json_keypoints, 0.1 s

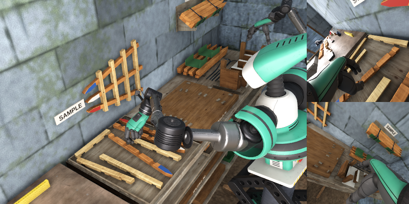R 358 -399 345, 0 0 -100, 100 0 0, 96, tips 15 -12 123, 21 106 124, 4 106 125, -13 107 122, -28 104 102. L 514 375 88, 0 1 -100, -16 -99 -1, 27, tips 15 -26 124, 23 -68 125, 6 -68 124, -10 -40 65, -21 -39 59. Base. Camera -322 1020 959, 62 -57 -54, -71 -70 -6
{"right": {"points": [357.7, -398.8, 464.7, 299.8, -398.6, 344.7, 415.8, -398.7, 344.8], "thumb": [14.9, -12.0, 123.1], "index": [21.1, 105.7, 124.2], "middle": [3.9, 106.3, 125.3], "ring": [-12.5, 106.7, 121.6], "little": [-28.1, 104.4, 102.2]}, "left": {"points": [513.6, 374.4, 208.0, 509.8, 351.9, 87.8, 517.3, 398.3, 88.1], "thumb": [15.3, -25.8, 123.6], "index": [23.3, -67.7, 124.9], "middle": [6.0, -68.0, 124.4], "ring": [-10.0, -40.4, 65.3], "little": [-21.5, -39.1, 59.0]}, "base": [0.0, 0.0, 0.000]}

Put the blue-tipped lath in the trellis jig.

{"right": {"points": [357.7, -398.7, 464.7, 299.8, -398.5, 344.7, 415.8, -398.6, 344.8]}, "left": {"points": [513.1, 387.7, 182.6, 512.7, 364.3, 62.5, 513.0, 412.5, 62.7], "thumb": [15.3, -23.8, 124.6], "index": [23.3, -69.7, 125.9], "middle": [6.0, -70.0, 125.4], "ring": [-10.0, -40.4, 66.3], "little": [-21.5, -39.1, 60.0]}}
